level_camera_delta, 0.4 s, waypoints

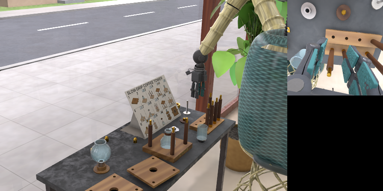R 334 693 1826, 0 100 -1, 73 0 69, 42. Base. Camera 919, 0 36 93, 100 -1 0

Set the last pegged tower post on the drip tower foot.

R599503624500479499500 B500500500
